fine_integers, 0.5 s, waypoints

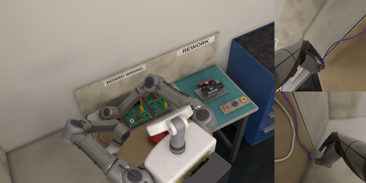R 787 52 52, 69 -20 -69, 28 96 0, 15, tips 15 29 134, 16 74 135, 6 47 80, -11 43 71. L 441 152 45, -25 8 -97, -32 -95 0, 2, tips 16 -37 134, 18 -62 135, 7 -49 67, -11 -46 60. Base. Camera -412 494 1690, 54 -37 -76, -66 -75 -10
78734,5212,5171,3230,23156,-1438,1540,1495,2851,13397,1628,7353,13500,639,4670,8033,-1076,4350,7096,44127,15230,4537,-30360,5000,4017,209,1638,-3715,13370,1750,-6236,13490,689,-4852,6745,-1082,-4631,5987,0,0,0

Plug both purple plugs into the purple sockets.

78567,5255,4431,3036,21614,-1540,1542,1498,2800,13426,1607,7296,13490,622,4689,8063,-1073,4395,7108,44379,15157,5099,-30825,4957,1475,0,2134,-7388,11567,2401,-2910,11630,685,-4851,6731,-1078,-4545,6046,-6,8,4
